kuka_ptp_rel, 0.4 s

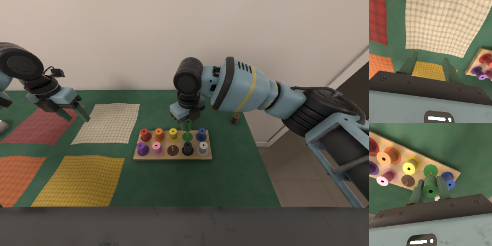R joints 109 14 -80 94 81 -98 42, 486 -11 98, 1 0 -100, 60 -80 0, 30. L joints 112 67 -78 102 89 -97 33, 495 400 131, 0 1 -100, -3 -100 -1, 59. Torso joints 384. Base. Head 0 52. Camera 198 0 479, 62 0 -79, 0 -100 0

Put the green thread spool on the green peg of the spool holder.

R: PTP_REL {A1 -1.20, A2 0.12, A3 -0.74, A4 0.13, A5 -1.21, A6 0.97, A7 -0.02}
R: GRIP(26.3)
